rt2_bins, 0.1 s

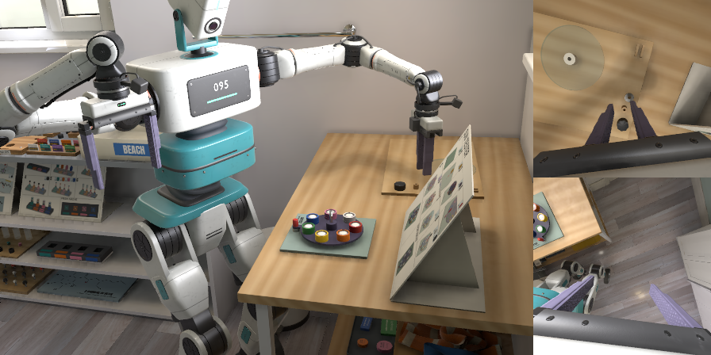R 262 -359 304, 0 0 -100, 0 -100 0, 128. L 445 493 73, 0 -1 -100, 80 -60 1, 38. Base. Camera 1287 -889 748, -68 61 -40, 69 72 -7

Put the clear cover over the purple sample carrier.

0 128 128 128 128 128 128 0 127 147 128 128 128 128 179 128 128 128
